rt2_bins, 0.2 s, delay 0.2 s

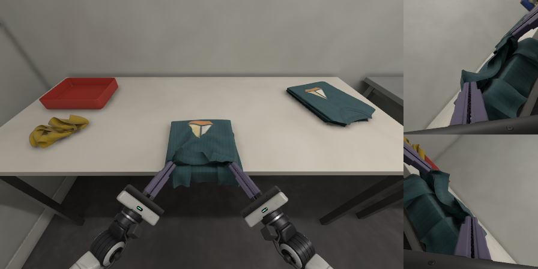R 452 -108 848, 86 50 11, 33 -71 62, 2. L 455 107 847, 86 -50 11, -33 -71 -62, 3. Base. Head 0 45. Camera 151 0 1304, 71 0 -71, 0 -100 0

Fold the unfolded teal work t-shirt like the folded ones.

0 126 126 122 128 121 128 229 126 129 122 128 122 128 219 128 128 128 128 128
